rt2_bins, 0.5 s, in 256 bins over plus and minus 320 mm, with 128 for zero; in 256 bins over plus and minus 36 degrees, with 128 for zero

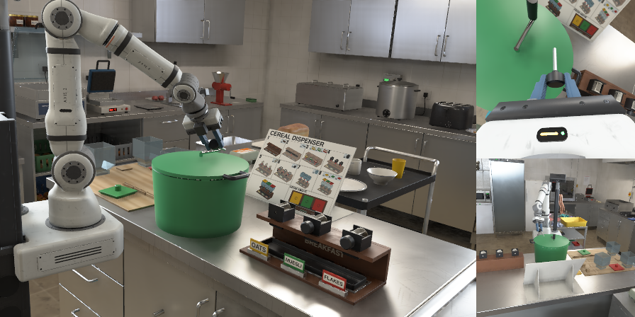R 477 -88 303, 56 9 -82, 56 -78 29, 34. Base. Camera -387 -1312 641, 60 76 -25, 79 -61 5

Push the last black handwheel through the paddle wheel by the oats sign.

0 122 92 112 162 109 99 254 128 128 128
